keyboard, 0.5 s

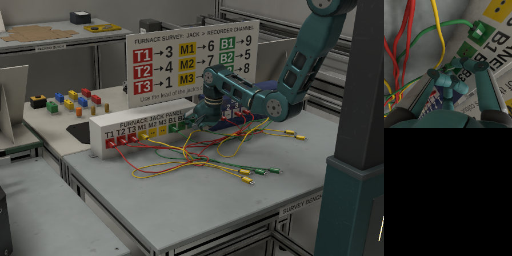R 31 675 1633, -37 72 58, -39 -69 61, 26, tips 0 29 106, 15 9 149, -15 9 149. Base. Camera 730, 1 39 92, 100 -3 0

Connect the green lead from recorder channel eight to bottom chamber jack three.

> a1 z12 index -2 0 2 middle -3 1 3
